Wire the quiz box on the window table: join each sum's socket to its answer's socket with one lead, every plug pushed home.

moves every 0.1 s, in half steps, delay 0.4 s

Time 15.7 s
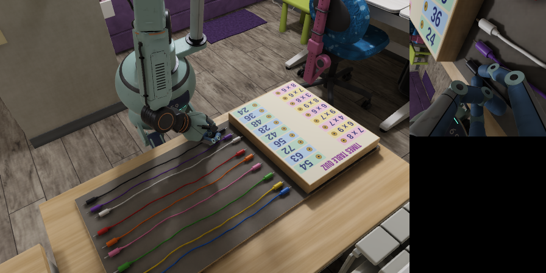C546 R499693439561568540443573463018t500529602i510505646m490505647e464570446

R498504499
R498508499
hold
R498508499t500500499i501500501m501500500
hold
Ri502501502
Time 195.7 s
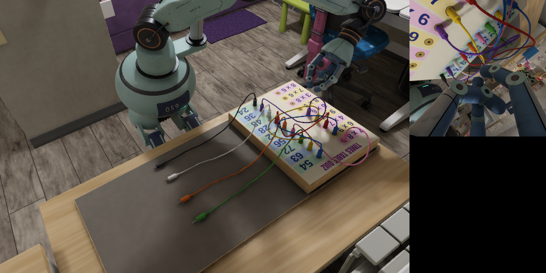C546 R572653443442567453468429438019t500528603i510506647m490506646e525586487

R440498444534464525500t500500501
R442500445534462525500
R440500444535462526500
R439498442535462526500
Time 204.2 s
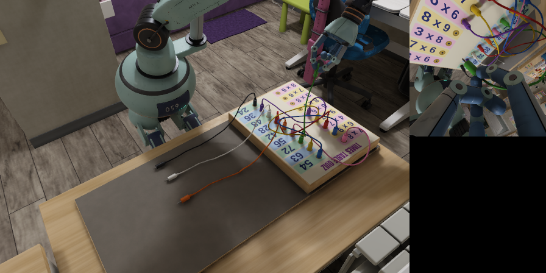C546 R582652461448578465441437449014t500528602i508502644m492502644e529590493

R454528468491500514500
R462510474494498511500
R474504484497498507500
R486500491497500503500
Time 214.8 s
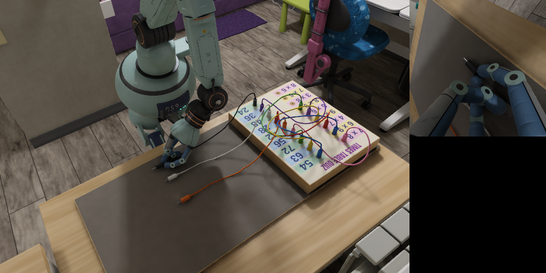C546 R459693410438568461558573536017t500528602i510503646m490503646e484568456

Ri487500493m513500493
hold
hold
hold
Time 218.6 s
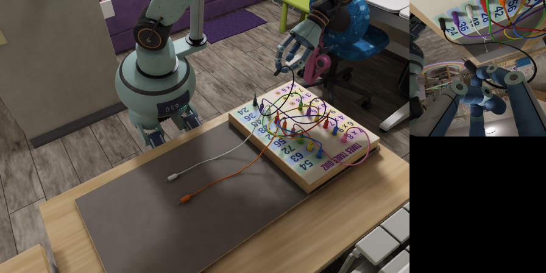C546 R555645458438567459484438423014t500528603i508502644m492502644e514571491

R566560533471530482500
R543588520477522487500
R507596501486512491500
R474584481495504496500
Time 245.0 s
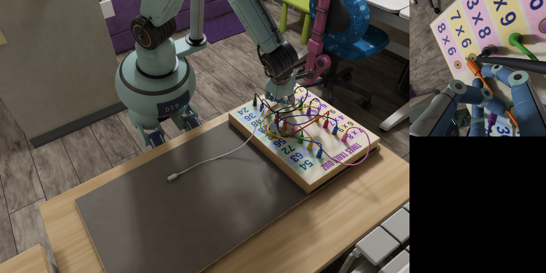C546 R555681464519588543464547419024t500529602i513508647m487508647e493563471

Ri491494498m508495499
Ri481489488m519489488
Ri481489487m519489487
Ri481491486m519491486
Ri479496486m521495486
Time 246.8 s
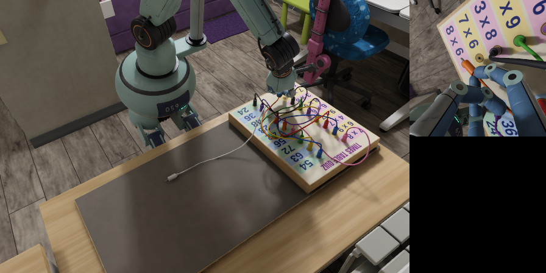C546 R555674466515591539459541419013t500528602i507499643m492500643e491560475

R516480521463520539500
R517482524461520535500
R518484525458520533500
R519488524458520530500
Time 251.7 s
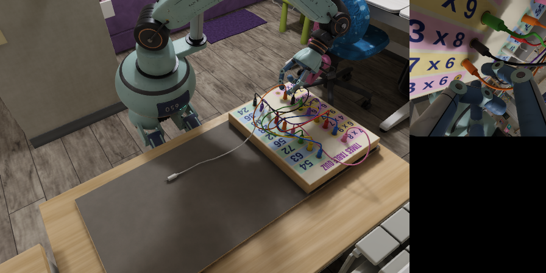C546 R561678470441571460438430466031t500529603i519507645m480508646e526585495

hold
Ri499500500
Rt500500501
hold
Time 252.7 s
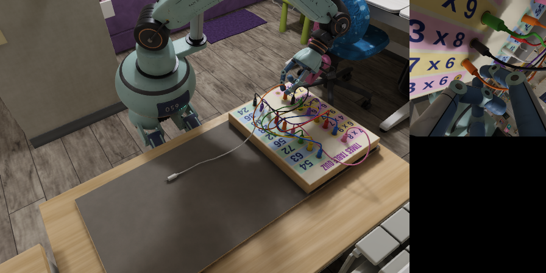C546 R561677470441571460438429466019t500529603i510506647m489506647e526584495

R461424471528466520500
R451446462531462522500
R444466457531462522500t500500501
R441480455531462525500
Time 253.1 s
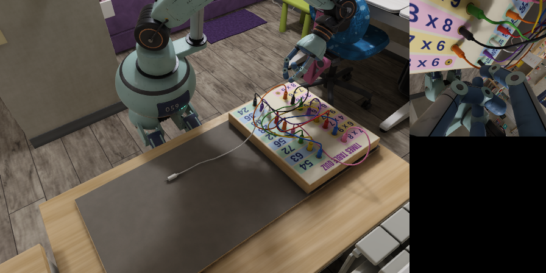C546 R561661470442571460442430459019t500529602i510506647m489506647e519576495

R441488455531462525500
R440494454532460524500
R439498455532462521500
R439500455531462522500t500500499
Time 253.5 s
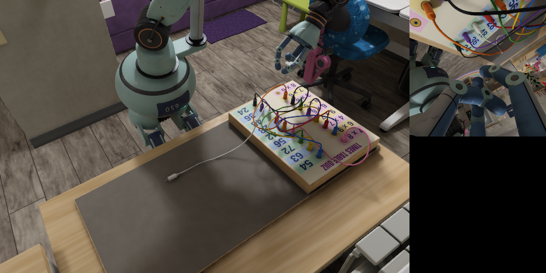C546 R550650462442571460469435430019t500529602i510506647m489506647e509566491

R440500454532460524500
R440498454532460524500
R437498454532460524500
R438500452532462524500
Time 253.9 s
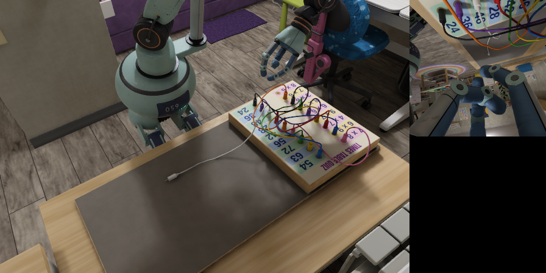C546 R536649452441570460503453412019t500529603i510506647m489506647e499560487

R440500454534462522500t500500501
R441500455532462521500
R439498455531462522500
R439498455532462524500
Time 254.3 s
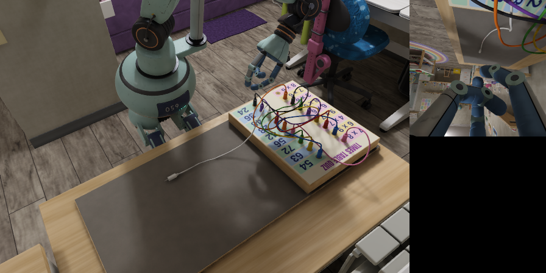C546 R523649441441570460536479409019t500529602i510506647m489506647e491556485

R440500454532460524500
R440500454532460524500t500500499
R439502455532462524500
R439506455532462524500
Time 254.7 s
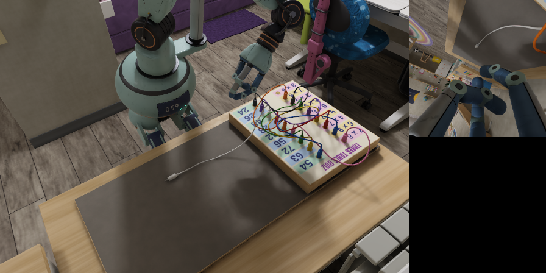C546 R509649431440570460562508422019t500529603i510506647m489506647e483553484

R440514456532460524500
R443524456532460524500
R446534459531462522500t500500501
R452544464531462522500
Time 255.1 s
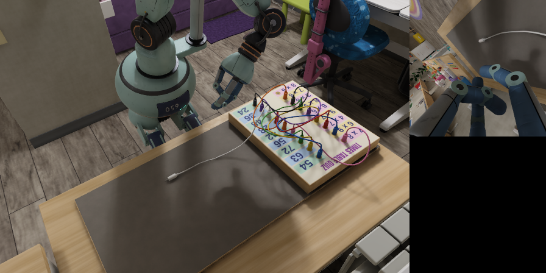C546 R496650421440569460577537448019t500529602i510506647m489506647e477551482

R457552467532460524500
R463560473534462522500
R469566478532462521500
R472576480529464521500t500500499
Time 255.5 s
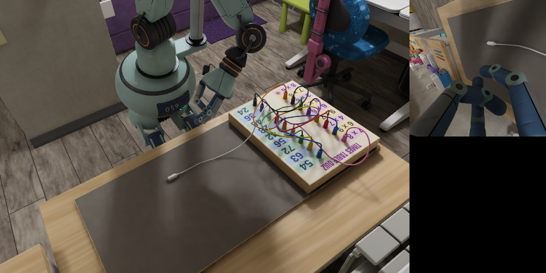C546 R483656412439569460579560484019t500529602i510506647m489506647e476552478

R474582481526470519500
R477578484518480512500
R482566488508490506500
R486548491502496501500
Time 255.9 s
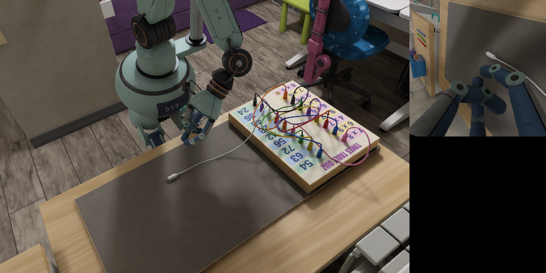C546 R475669406440569459566571522019t500529603i510506647m489506647e481558469

R491530495t500500501
R494514498
hold
hold
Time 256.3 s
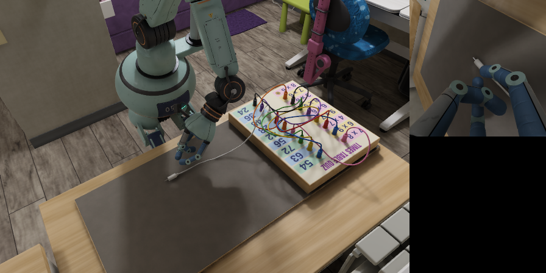C546 R471685403439568460556573538019t500529602i510506647m489506647e486567460

hold
R497512482500502500500t500500499
R494524467500504500500
R495524475
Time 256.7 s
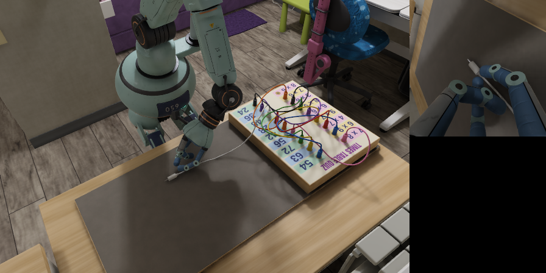C546 R470688402439568459557573538019t500529603i510506647m489506647e486568459

R498516493
R500514500
R502514501t500500501
R500510500
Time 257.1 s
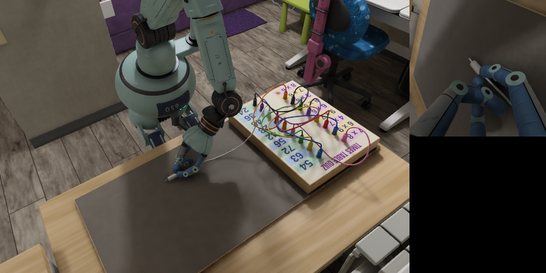C546 R469692398438568461557573537019t500529602i510506647m489506647e487571454

R498508499i499505501m500505502
Ri498509502m500508503
Ri498513503m500512504
Rt500500499i487503496m511502497
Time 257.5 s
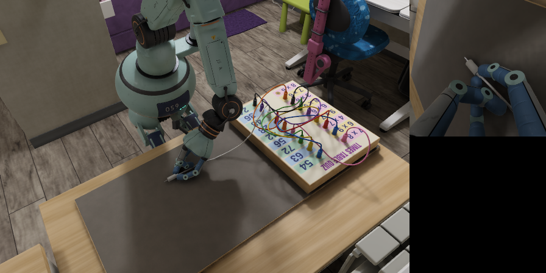C546 R469694398438568460557573537017t500529603i511502646m490502645e488573453

Ri482497489m516496489
Ri484496490
Ri487499492m514498492
Ri488501494m513500493
Rt500500501m513501494
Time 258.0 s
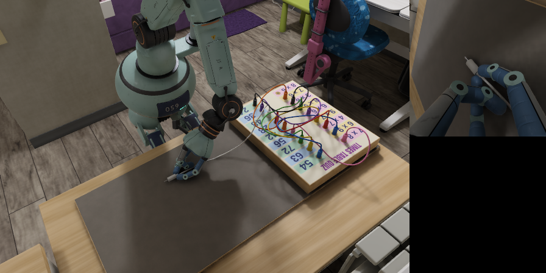C546 R469694398438568460557573537014t500529602i508501644m492501645e488573453

hold
hold
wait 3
R502478504
R506452508498502499500
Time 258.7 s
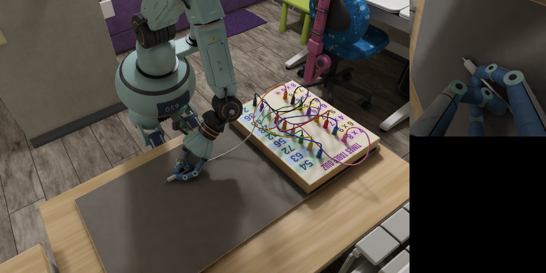C546 R469694398438568460557573537014t500529603i508501644m492501644e488573453

R513424513495506496500
R519406515491512492500
R520398516480524486500
R520398516471536482500
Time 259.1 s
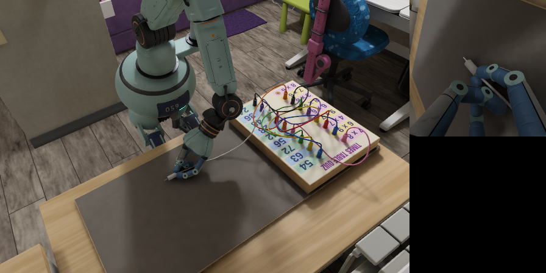C546 R470689398439568460558573536014t500529603i508502644m492502644e486569456

R522408518468540482500
R528418523467542481500
R537426530465542479500
R545434539467542481500
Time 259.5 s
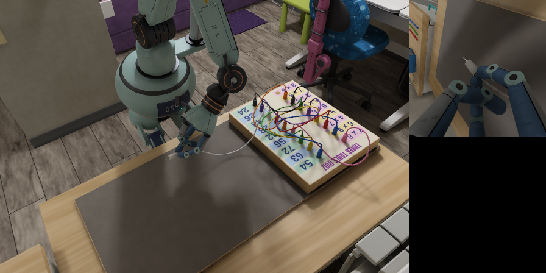C546 R474668402439569461569570515014t500529603i508502644m492502644e479557470

R556450545467540481500
R564464552467542481500
R567480554467542481500
R570492557465542479500
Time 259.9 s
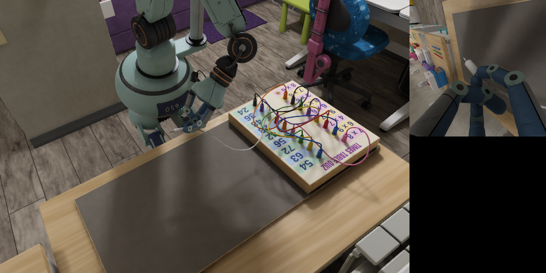C546 R482651409437568462578558475014t500529603i508502644m492502644e475552479

R571500558465540479500
R571502558467540481500
R570502557467540481500
R570502557465542482500
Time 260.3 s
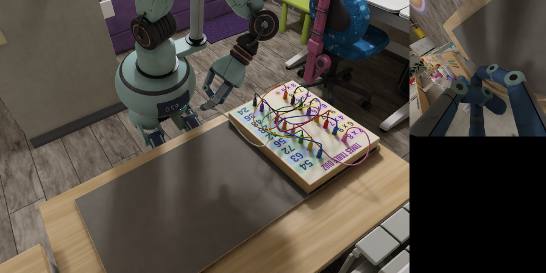C546 R496645421437568464572534439014t500529603i508502644m492502644e478551482

R569502558465542482500
R570502557467540481500
R571502558467540481500
R569502558465540482500
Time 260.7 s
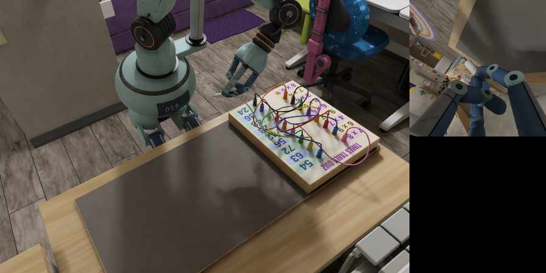C546 R511645434436568465552505415012t500529603i506502643m494503643e486554483

R569502558465540482500
R570502557465540482500
R568502556465540482500
R570500557464540481500
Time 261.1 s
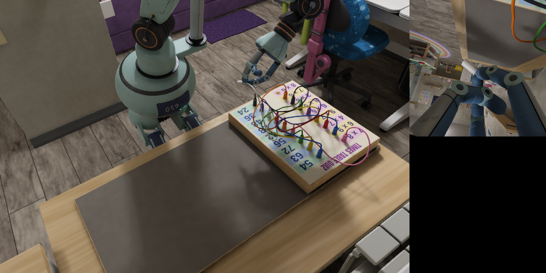C546 R527645446435568466523475406012t500529603i506502644m494503643e495558485

R570500560463542483500
R567502557464540484500
R568502556465540482500
R569504558464540484500
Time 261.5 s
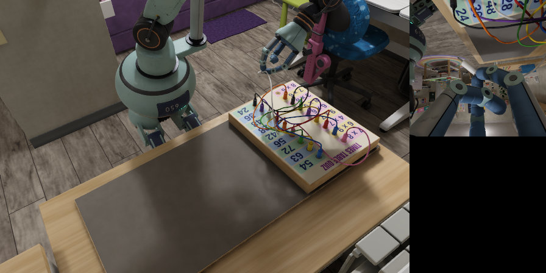C546 R542645459435568468490450414012t500529603i507502644m494503643e506565489

R569512558464540484500
R568526556464540484500
R557556547469536485500
R542586537473528489500
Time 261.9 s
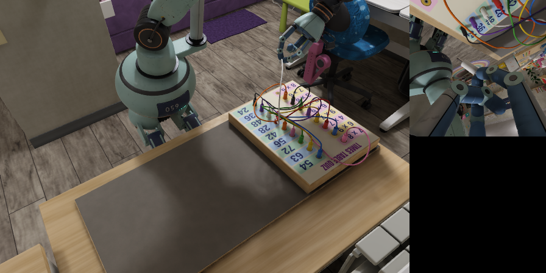C546 R557646472433568469459432439012t500529603i507502644m494503643e518574495

R506596512485516493500
R474592491494506495500
R451562478498502499500
R445532476
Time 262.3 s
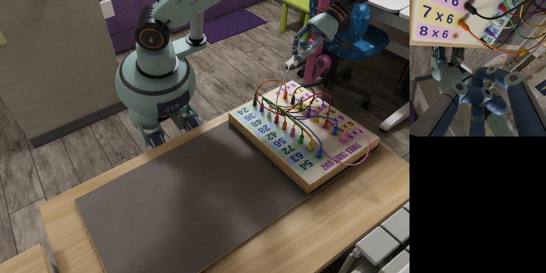C546 R570657482433568470439426470012t500529603i507502644m494503643e530589500

R457510480501500498500
R472502487
R485500493
hold
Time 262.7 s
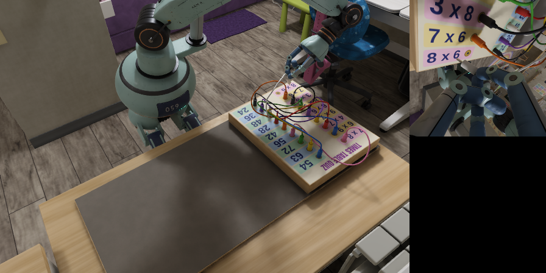C546 R561671479432567470438426474012t500529603i507502644m494503643e528587497

R500498500
hold
hold
hold
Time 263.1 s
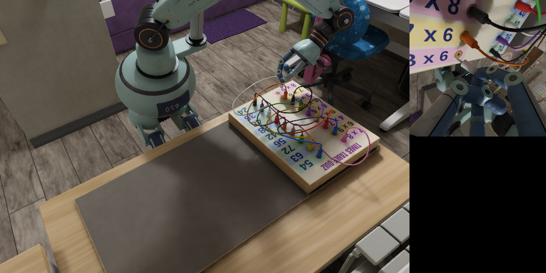C546 R557672477433568471437427473012t500529603i507502644m494503643e526584495

hold
hold
hold
hold
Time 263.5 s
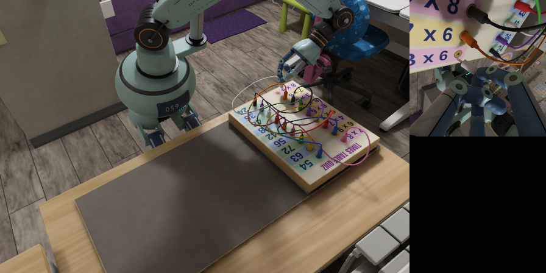C546 R557671477433568471437427473012t500529603i507502644m494503643e526584495

R500500500499500502500
R500502503490496512500
R499506504481492523500
R501506506481492526500
R499506504484494523500
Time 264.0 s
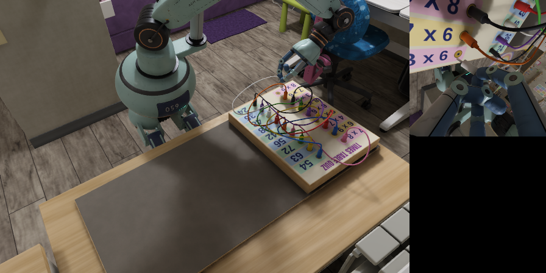C546 R557671477433568471437427474012t500529603i507502644m494503643e526584496

R497504503489496514500
hold
R500498500499500502500
hold
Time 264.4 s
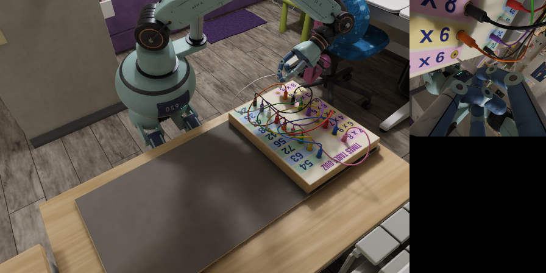C546 R557672478425553460451415480012t500529603i507502644m494503643e532593500

hold
R500508500500500503500
R500516500501500506500
R496518499
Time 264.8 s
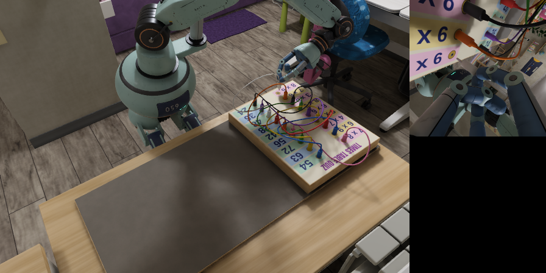C546 R557672478423548457455412483012t500529603i507502644m494503643e533595500

R491516498
R493514499
R499510502
R502506501
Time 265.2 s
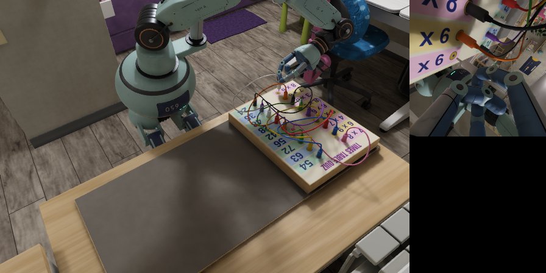C546 R557674478422546458457411483012t500529603i507502644m494503643e534597500

hold
hold
hold
hold
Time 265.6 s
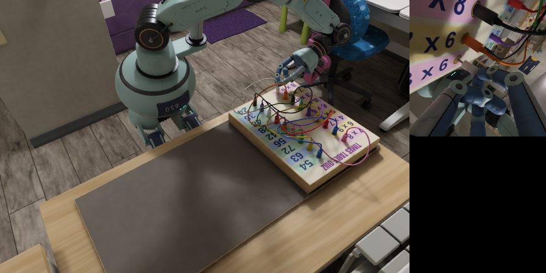C546 R556676478422546457457411483013t500529603i507504644m494504644e534598500

R504510501
R506516502
R506520502
R506522502
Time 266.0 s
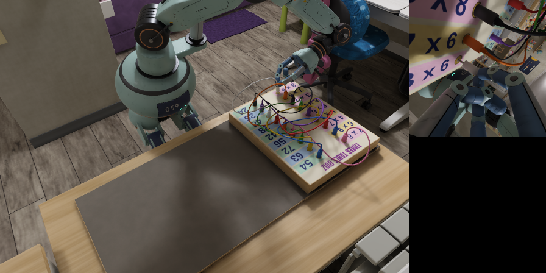C546 R556676478422546457457411483014t500529603i507505644m494505644e534598500

R505520504
R503520503501498498500
R503518500
R501514498
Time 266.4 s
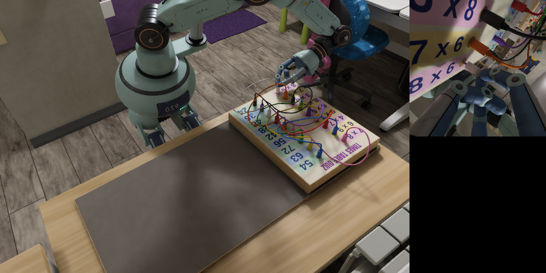C546 R557679478422545457458411483020t500529603i507510645m495511645e536601501

R497500497t500500499
R493488497
R494490495i488491493m511490493
R497498497
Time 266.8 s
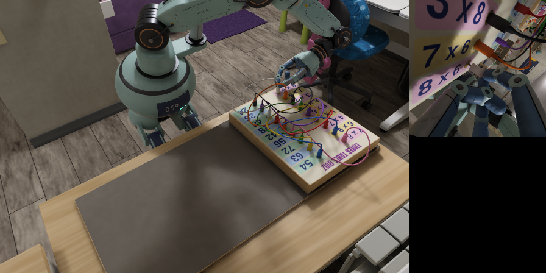C546 R558680479422545457458411483024t500529603i508514646m494514646e536602501

hold
hold
hold
hold
